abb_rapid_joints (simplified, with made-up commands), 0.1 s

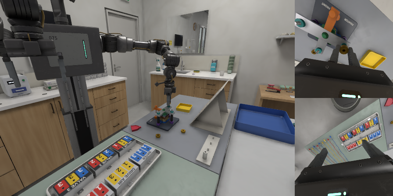R joints 139 12 -134 117 -43 31 -172, 460 -140 387, 0 0 -100, 0 100 0, 110. L joints 79 74 -101 106 -70 -9 155, 391 511 121, 0 0 -100, -57 82 0, 27. Torso joints 883. Camera 1003 -117 465, -76 55 -33, 60 80 -3
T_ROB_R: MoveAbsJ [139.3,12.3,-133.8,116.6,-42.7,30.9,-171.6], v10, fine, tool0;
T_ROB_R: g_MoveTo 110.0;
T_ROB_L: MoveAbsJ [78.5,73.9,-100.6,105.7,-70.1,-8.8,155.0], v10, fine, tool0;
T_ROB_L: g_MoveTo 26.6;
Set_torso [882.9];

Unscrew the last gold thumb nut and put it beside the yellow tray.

T_ROB_L: MoveAbsJ [79.4,74.4,-100.2,106.2,-71.3,-8.3,154.1], v40, fine, tool0;
T_ROB_L: g_MoveTo 0.0;
